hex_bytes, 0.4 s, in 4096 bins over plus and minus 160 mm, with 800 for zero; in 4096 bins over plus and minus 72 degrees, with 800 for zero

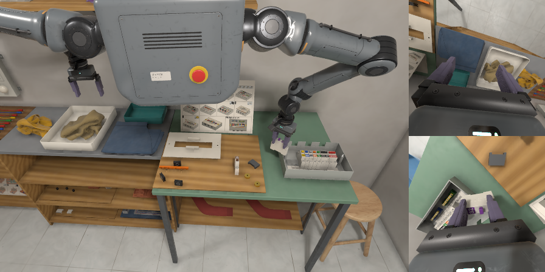R 331 775 864, -1 100 0, -75 -1 66, 44. L -522 549 966, 0 100 0, -100 0 -2, 94. Base. Camera 926, -2 64 77, 100 3 0

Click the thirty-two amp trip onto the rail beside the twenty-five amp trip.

6196888117FF7FDAFFA2E800800800800800800000800800800
